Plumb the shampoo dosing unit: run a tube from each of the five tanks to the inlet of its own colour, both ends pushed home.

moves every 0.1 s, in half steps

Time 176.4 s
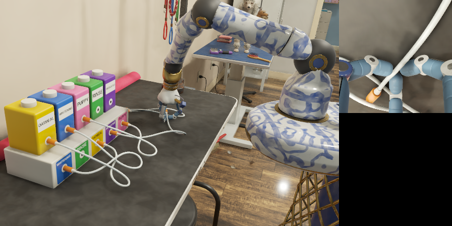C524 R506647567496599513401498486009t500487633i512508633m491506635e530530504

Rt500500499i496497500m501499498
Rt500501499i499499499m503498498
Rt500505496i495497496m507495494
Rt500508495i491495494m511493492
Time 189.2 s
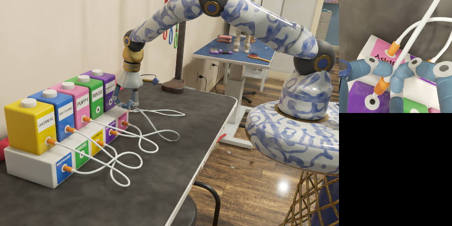C524 R468621527491600503463500407002t500487632i506504632m495505631e532518484

R488496502
R484496503
R484498503
R487498503
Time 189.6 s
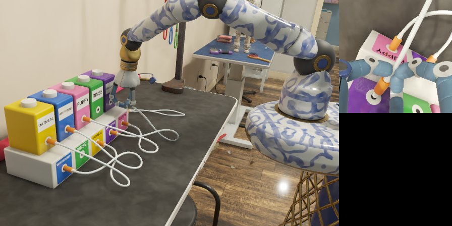C524 R465620527491600504463500407002t500487632i506504632m495505631e531520485

R488498505
R493500504
R496500501
Rt500512492i485491487m514490487
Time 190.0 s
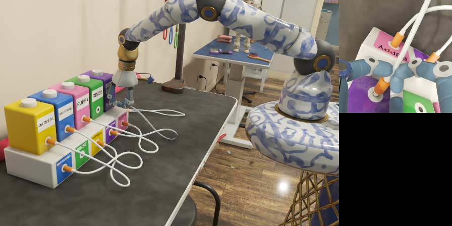C524 R464620528491600503463500407002t500487632i506504632m495505631e530521486

Rt500515490i483489483m516488484
Rt500517488i480488480m519487480
R497498503t500520485i477486475m522485475
R493498504t500521482i475485470m524484471
R490498503501500502500t500522481i474484469m525483469
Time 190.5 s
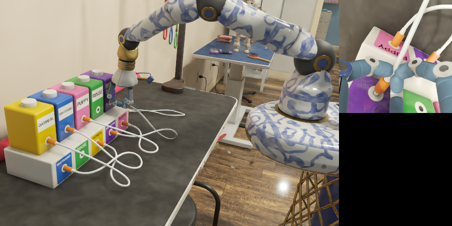C524 R463620528491600503463500407001t500488632i506504632m495505631e530522486

R493498504502500506500
R493498504503500510500
R496500501504500515500
R494500500508500522500
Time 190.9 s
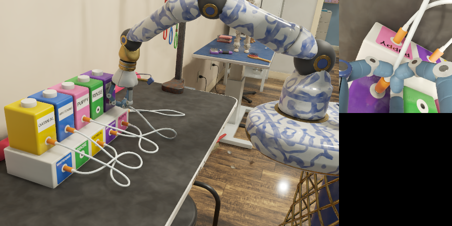C524 R462620528484599506463499407001t500488632i506504632m495505631e531519485

R494500500511500525500
R496498501511500525500
R496498501509500523500
R493498504507500518500
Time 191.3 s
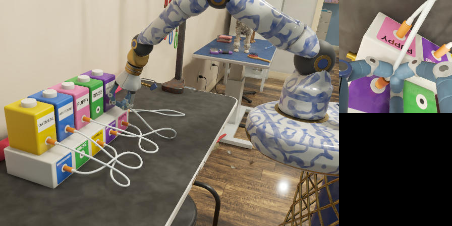C524 R462620528468594512463500407001t500488632i506504632m496505631e535512484

R490500503505500509500
R485500504502500506500
R481500508
R477500509
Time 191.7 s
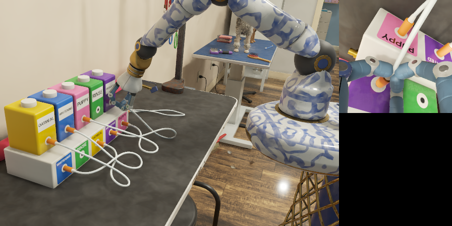C524 R461621529464592514463500407001t500488632i506504632m496505631e536511485

R477500509
R477498509
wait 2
R477498509
hold
R475498508
R474500509
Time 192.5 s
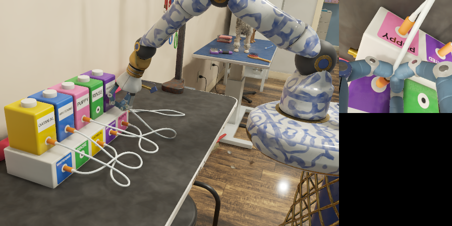C524 R461621529463592514463499407001t500488632i506504632m496505631e535512486

R474502509
R475502511
R475500513
hold
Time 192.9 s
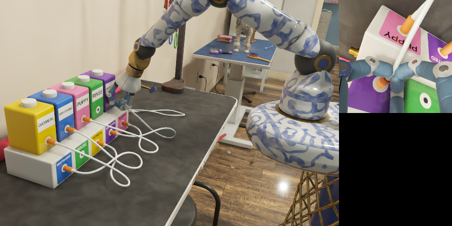C524 R460621529463592514463499407001t500488631i506504631m496505631e535512486

Rt500522482m525483471
R480500507
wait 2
R491500502t500520484i476485473m522485474
R502500499t500511492i488492487m511491488
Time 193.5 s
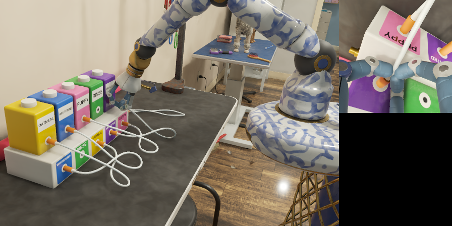C524 R460621529463592514463500407001t500488632i506504631m496505631e535511486

R503500500t500499499i504501498m495501499
R503500500t500494501i510505501m489504501
R504500499t500494501i511505502m487504502e498502491
R506500498t500495501i511505503m488504503e499500490
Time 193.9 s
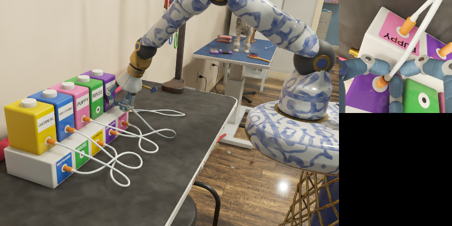C524 R461621529463592514463500407018t500482632i515508632m486508632e536510485

R507500496t500498501i504502501m494502502e502498496
R509496498i500500501m499501501e504494499
R506480498t500501500i498499500m502500500e509486495
R506460498m502499500
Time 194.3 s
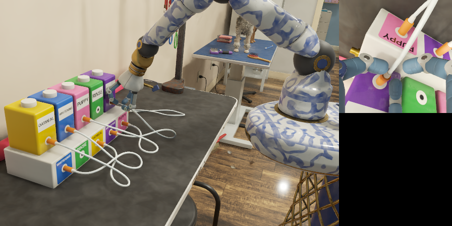C524 R462618528463592514463500407022t500482633i516509633m483510633e537509485

R527450488499496496500
R554454483499494493500t500497500i502502500m498501500
R577468492498490491500t500495500i504502500m496502500
R590486513495486488500
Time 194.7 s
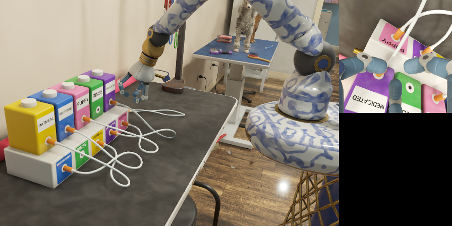C524 R475610526466594511468500405027t500478633i518511633m481511633e545499483

R579498551494486487500
R563500583495488488500e509496558
R546500600495488488500e499510561
R534500608497488490500e492522565
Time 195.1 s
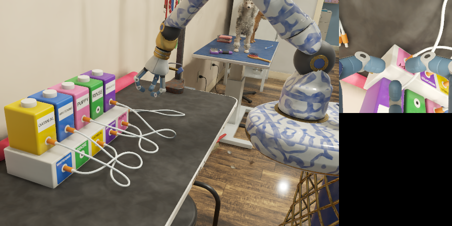C524 R488610544474596505477499403030t500477633i520511633m480511633e548496495

R523500614497488490500e486534567
R510500614497488490500
R495500615499490490500
R482506609499490490500
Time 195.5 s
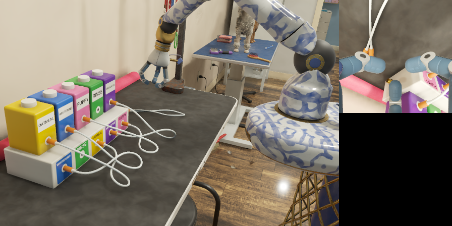C524 R489610568482598501485499401030t500477633i520511633m480511633e544505510

R479524593499492493500
R483546572499494496500
R488566544500496497500
R493576519
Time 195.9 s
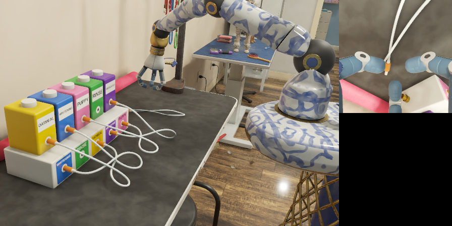C524 R486621581487599499490498401030t500477633i520511633m480511633e541523523

R495576504e485548510
R497570500
R499554498
R500534500
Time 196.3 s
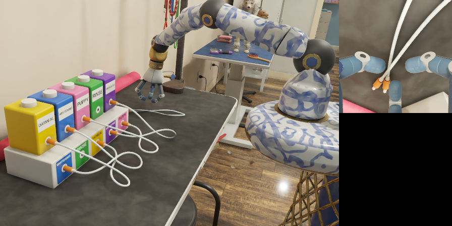C524 R486635581486599500490498401030t500477633i520511633m480511633e538532525

R500514500
hold
hold
R500500500
hold
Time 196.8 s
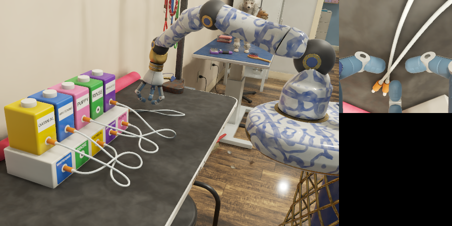C524 R486636581486599500490498401030t500477633i520511633m480511633e538533526

R493504498
R482514494500500497500
R472524492499500493500
R468530490499500493500
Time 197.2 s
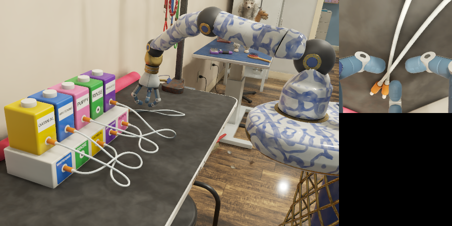C524 R482639580489599499490498401030t500477633i520511633m480511633e537539526

R474532491499500496500
R482530494500500497500
R490524498
R496520501
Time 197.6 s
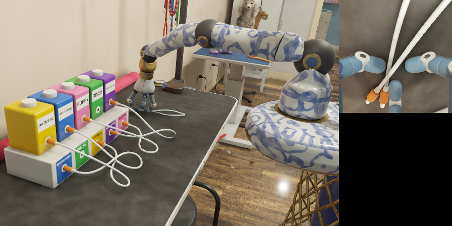C524 R478645579491600499490498400030t500477633i520511633m480511633e536549527

R498514501
R500508500
hold
hold
Rt500506500i495497500m505498500
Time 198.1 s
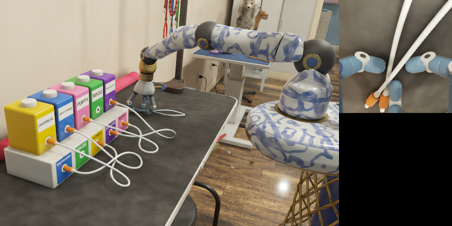C524 R478647579491600499490499400030t500477633i520511633m480511633e536551527

hold
Rt500505500i495497500m505497500
Rt500504500i495497500m505497500
Rt500503500i495497500m505497500
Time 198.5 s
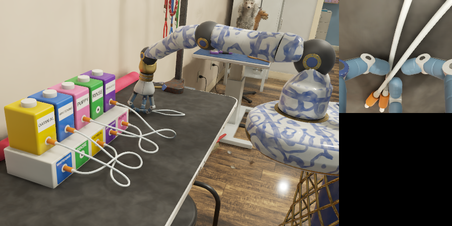C524 R478647579491600499490499400017t500484633i514508633m486508633e536551527

Rt500504500i495497500m505497500
Rt500504500i495497500m505497500
Rt500505499i495497499m505497499
Rt500501499i494497499m506497499
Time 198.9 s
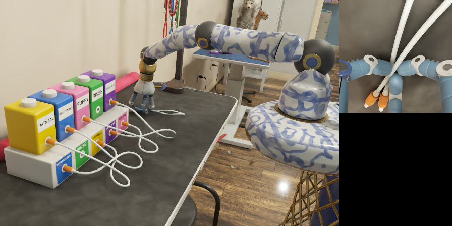C524 R478647579491600500490499400008t500487634i510505634m490506634e536551527

Rt500500499i494497498m506496498
Ri498499498m506496499
Rm506496499
Rt500503498i496497497m503498497
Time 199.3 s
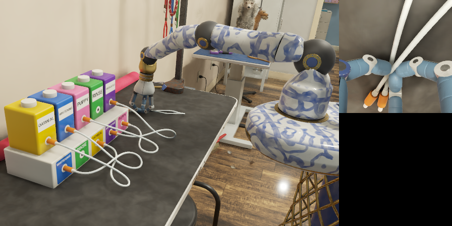C524 R478647579491600499490499400004t500485633i508505634m494503634e536550527

Rt500506496i492495494m507496493
Rt500509494i488493491m510494490
Rt500510494i488493491m511493490
R502492499500500503500m510494491
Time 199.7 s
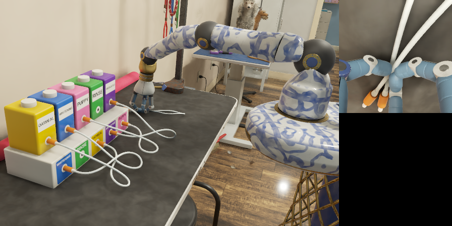C524 R478647579491600499490499400002t500486633i506504633m495503633e536551527

R506480498501500504500
R512466498501500507500
R514454498501500510500
R519450492501500510500
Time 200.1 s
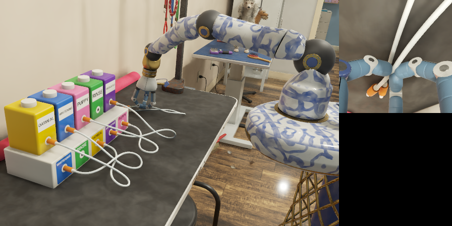C524 R480641579486599500490499400002t500487633i506504633m495503633e537539525

R523456478501502510500e506424476
R525470461500504506500e505432469
R526490447500506503500e504444468
R525506440500506500500
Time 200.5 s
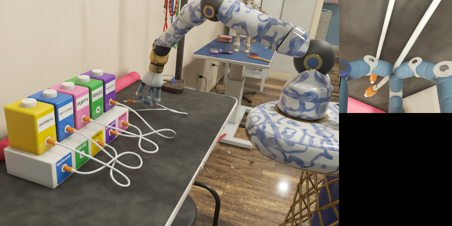C524 R485634571480598501487498401002t500487633i506504633m495503633e538524520

R524514438499506498500
R521520451499504496500
R517526467499502496500
R513532484499500493500
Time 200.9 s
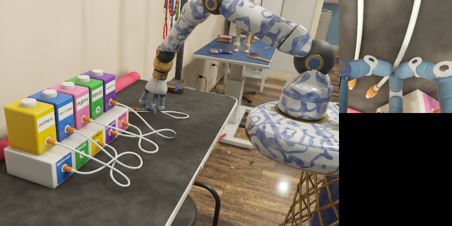C524 R490638561482598501484499401002t500487633i506504633m495503633e538520515

R512536492498500491500
R510534497499500493500
R509532498499500496500
R504522499t500507495i490494492m508495492
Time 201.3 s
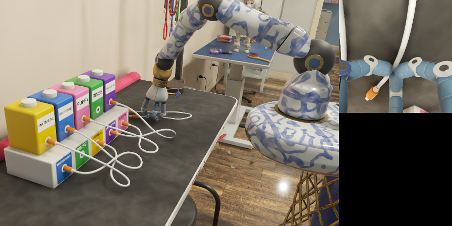C524 R492645560486599501484499401002t500487633i506504633m495503633e536525515

R503510500499500498500t500501497i499499496m499500496
Rt500493499i510505499m488506499
R500500500t500491501i514507501m485508501
Rt500491501i513507502m486508502
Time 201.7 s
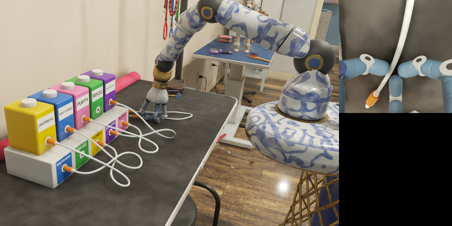C524 R492647560487599500484498401017t500481632i513508631m487508631e535527516

Rt500496501i507504501m493504501
hold
hold
R500490500
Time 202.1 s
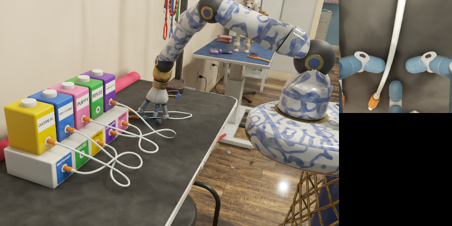C524 R492647560487599500484498401031t500477633i520511632m480512633e535527516

R497472500
R492458506e501482486
R486454517501500502500
R481462521
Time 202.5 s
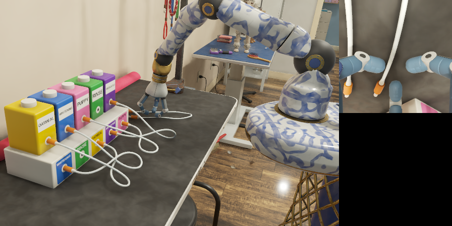C524 R490640561487599500484498401031t500477633i520511632m480512633e536523514

R486472520
R492486512
hold
hold
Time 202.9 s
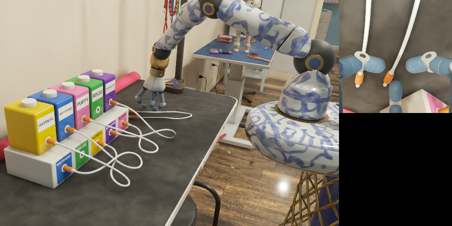C524 R488636564486599501484498401031t500477633i520511632m480512633e536523514

hold
R486512496500494503500
R474524491500488503500
R466536487500486500500
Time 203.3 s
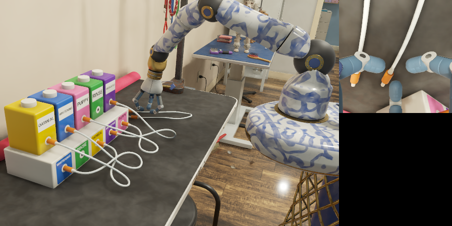C524 R485640563486599500490498401031t500477633i520511632m480512633e535526515

R466538487500484500500
R473534489501488502500
R482530494501494502500
R489526496
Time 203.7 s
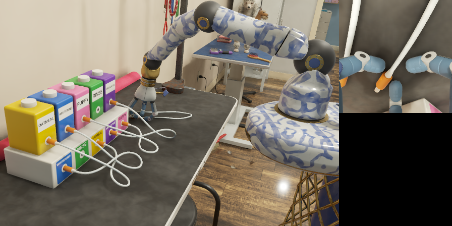C524 R479647561486599499497498400031t500477633i520511632m480512633e533534516

R494522500
hold
Rt500504500i499499501m502498500
R500510500t500505500i497498502m504497500
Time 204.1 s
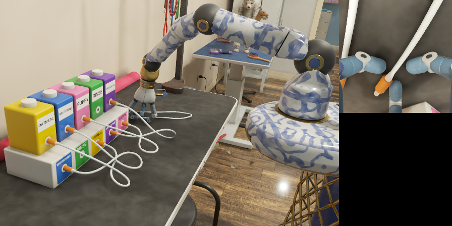C524 R479648561486599499497499400030t500478632i520512631m480512632e533536516

Rt500505500
Rt500504500m504498500
Ri498498502m504498500
Rt500503501m504498500
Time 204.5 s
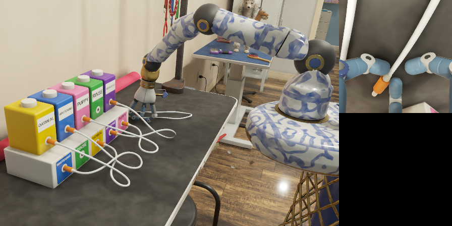C524 R479648561486599499497498400021t500484632i519511631m485509633e533536516

Rt500503501i498498502m504497500
Rt500504500i497498502m504497500
Rt500504500m505497500
R497510500t500504500i498498502m505497500
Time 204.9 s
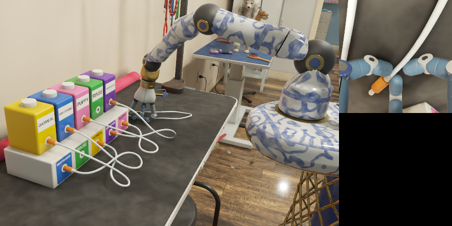C524 R479648561486599499497499400013t500487632i516510631m489507634e533536516

Rt500504500i498498501m500500499
Rt500504500i497498502
Rt500504500
Rt500505500
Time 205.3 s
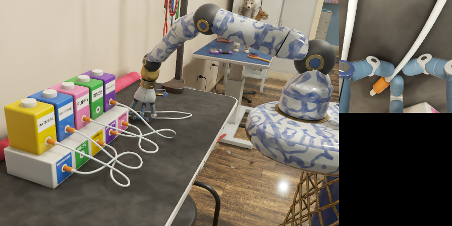C524 R479648561486599499497499400012t500489633i515509632m489508633e533536516

Rt500499500i497498501
hold
hold
hold
hold
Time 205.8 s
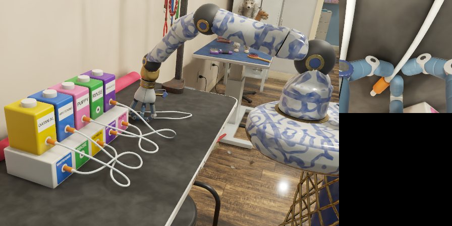C524 R479648561486599499497498400013t500488633i515508631m489508633e533536516

hold
Rt500504497i496498498m505495496
Rt500512491i484492489m516489486
Rt500520484i476487479m524484475
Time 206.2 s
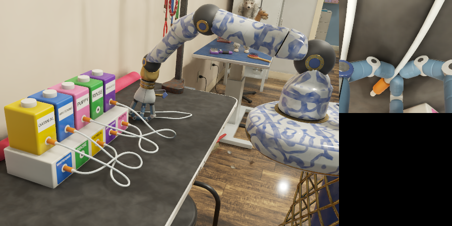C524 R479649561486599499497499400006t500490630i510507628m491507631e533536516

Rt500520483i477486477m525484472
Rt500519485i479487480
Rt500518487i480489482m519484478
hold
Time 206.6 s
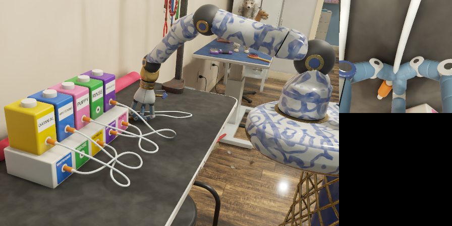C524 R479649561486599499497498400000t500494629i508504627m498507628e532537516

R500504500t500518486i479489481m519483478
R500506500t500518485
Rt500519485m519483477
Ri478489480
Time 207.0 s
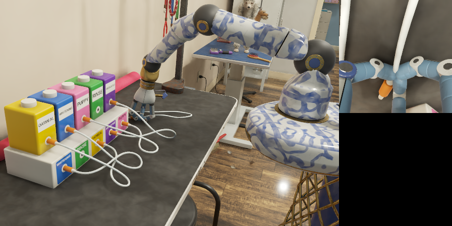C524 R479649561486599499497498400000t500494629i508504628m498507628e532537516

hold
Rm520482476
R500508500t500519484i478488479
R500506500
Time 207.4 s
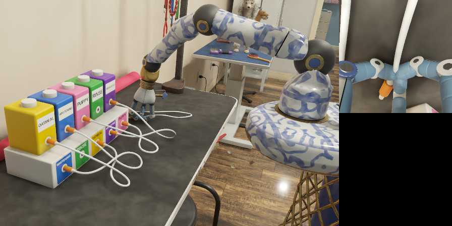C524 R479649561486599499497498400000t500494630i508504628m498508628e532537516

R500498500
R500488500
R500472500t500519485i479489480m519483477
R502460499500498500500t500516488i482491485m516484482
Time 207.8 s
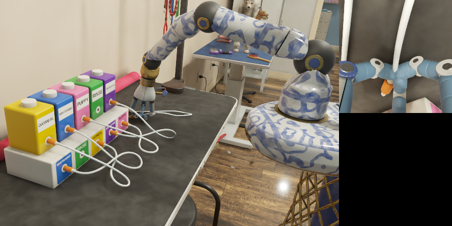C524 R479645561486599499497498400000t500494631i508503629m499508629e533534516

R501458502t500498501i501502503m496496502
R501466502t500503498i496499499m502492498
R500480500t500508495i490496495m507490493
Rt500512492i487495492m510489490
